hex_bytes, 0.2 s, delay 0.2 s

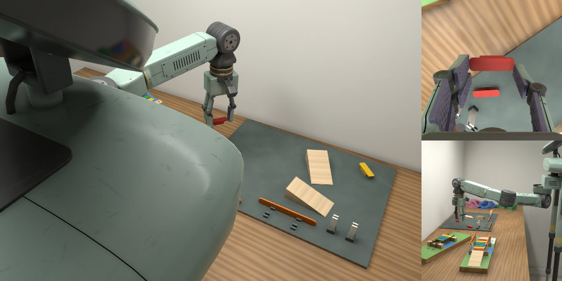R 39 602 925, 0 100 0, 93 0 37, 57. Base. Camera 693, 1 60 80, 100 -2 0

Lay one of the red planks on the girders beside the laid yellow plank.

9EF6937B98008047329A2800800800
